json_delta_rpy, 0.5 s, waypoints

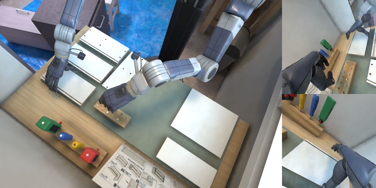R 636 -283 82, 4 5 -100, 100 0 4, 96, tips 15 -26 115, 21 121 114, 4 122 115, -12 122 112, -29 118 91. L 624 16 223, 13 -8 -99, -77 62 -15, 10, tips 18 -30 106, 18 -65 108, 6 -43 74, -10 -40 66, -21 -39 60. Base. Camera 749 179 840, -33 -14 -93, -56 83 7

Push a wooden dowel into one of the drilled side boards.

{"right": {"position": {"x": -0.1, "y": 0.0, "z": 0.3}, "thumb": {"thumb_x": 0.7, "thumb_y": -2.0, "thumb_z": -1.2}, "index": {"index_x": -0.1, "index_y": 0.2, "index_z": -0.1}, "middle": {"middle_x": 0.0, "middle_y": 0.2, "middle_z": -0.1}, "ring": {"ring_x": -0.1, "ring_y": 0.0, "ring_z": 0.0}, "little": {"little_x": -0.2, "little_y": 0.6, "little_z": -0.8}}, "left": {"position": {"x": 20.4, "y": 62.1, "z": -94.5}, "rotation": {"roll": 4.8, "pitch": 7.5, "yaw": 7.0}, "thumb": {"thumb_x": 0.0, "thumb_y": 0.4, "thumb_z": -0.2}, "index": {"index_x": -0.2, "index_y": 0.4, "index_z": 0.1}, "middle": {"middle_x": 0.2, "middle_y": -0.1, "middle_z": 0.3}, "ring": {"ring_x": 0.0, "ring_y": 0.0, "ring_z": -0.4}, "little": {"little_x": 0.6, "little_y": 0.0, "little_z": 0.1}}, "base": {"forward": -0.3, "left": 0.0, "turn_left": 0.0}}
